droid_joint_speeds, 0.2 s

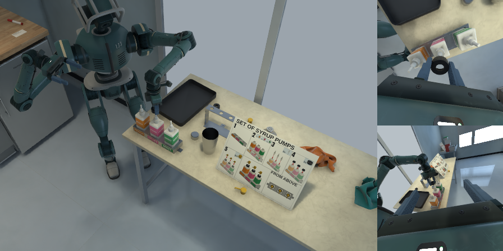R joints 29 56 32 143 -76 78 16, 320 -211 444, 64 73 -23, 75 -67 -3, 110. L joints 114 31 -109 95 -70 83 144, 474 126 224, 0 0 -100, 100 -9 0, 39. Torso joints 384. Base. Camera 1637 -225 1420, -61 28 -74, 41 91 1

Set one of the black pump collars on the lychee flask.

[0.00, 0.00, 0.00, 0.00, 0.00, 0.00, 0.00, 0.00, -0.03, -0.02, 0.00, -0.03, 0.01, -0.01, 0.03, 0.70, 0.000, 0.000, 0.000, 0.00]
